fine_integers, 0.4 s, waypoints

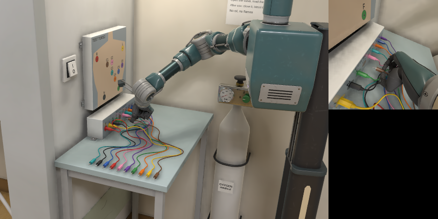R 519 -377 31, 35 -4 -94, -20 -98 -3, 0, tips 17 35 106, 19 56 108, 7 45 63, -10 43 55, -22 42 50. Base. Camera 222 1074 656, 11 -93 -36, -99 -13 4
51850,-37675,3059,30724,-3163,5597,0,1734,3528,10615,1855,5556,10827,664,4451,6291,-1040,4332,5537,-2221,4204,5042,0,0,0

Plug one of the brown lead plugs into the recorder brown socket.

53156,-37958,3497,31054,-3336,3665,0,1948,5119,9714,2160,4079,9864,665,4459,6292,-1062,4359,5528,-2180,4204,5031,0,3,2
